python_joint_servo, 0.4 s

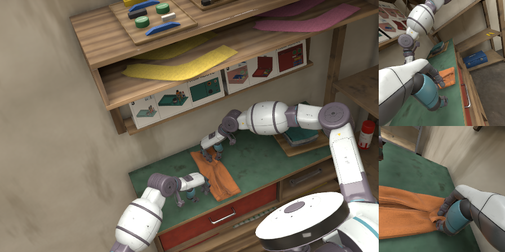R joints 144 32 -121 81 -57 39 156, 888 -80 870, 0 -2 -100, 54 84 -2, 13, tips 22 38 153, 30 71 155, 6 71 155. L joints 106 53 -62 114 98 -60 -20, 684 86 918, 6 -18 -98, -26 95 -19, 28, tips 21 -34 153, 30 -82 154, 6 -82 154. Torso joints 287. Base. Camera -249 397 2185, 71 -24 -66, -43 -89 -14
right.servo_j([2.519, 0.563, -2.104, 1.411, -0.989, 0.685, 2.719])
right.gripper.move(0.013)
right.move_thumb(0.022, 0.038, 0.153)
right.move_index(0.030, 0.071, 0.155)
right.move_middle(0.006, 0.071, 0.155)
left.servo_j([1.844, 0.931, -1.082, 1.983, 1.716, -1.043, -0.355])
left.gripper.move(0.028)
left.move_thumb(0.021, -0.034, 0.153)
left.move_index(0.030, -0.082, 0.154)
left.move_middle(0.006, -0.082, 0.154)
torso.move(0.287)
base.move(0.000, 0.000, 0.000)

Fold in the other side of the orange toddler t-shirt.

right.servo_j([2.517, 0.558, -2.103, 1.405, -0.989, 0.685, 2.719])
right.gripper.move(0.000)
right.move_thumb(0.021, 0.045, 0.153)
right.move_index(0.030, 0.060, 0.154)
right.move_middle(0.006, 0.061, 0.154)
left.move_thumb(0.022, -0.033, 0.153)
